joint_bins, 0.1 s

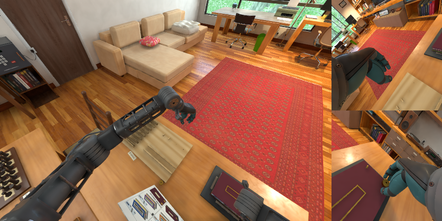R joints 58 56 -97 112 -135 102 -21, 388 -332 75, 1 0 -100, -7 -100 0, 31, tips 15 24 124, 24 69 125, 6 70 125, -10 40 66. L joints 57 22 -47 81 55 -74 -3, 646 73 280, -2 3 -100, -73 69 3, 20, tips 15 -29 125, 24 -64 126, 6 -65 125, -10 -41 66. Torso joints 457. Base. Camera 233 28 819, 62 24 -75, 36 -93 0

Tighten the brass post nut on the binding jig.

128 129 126 130 124 126 124 69 128 132 127 128 126 127 128 127 127 128 129 127 128 128 128 128 128 128 128 54 128 128 128 128 128 128 128 128 128 128 128 128 128 128 128 128
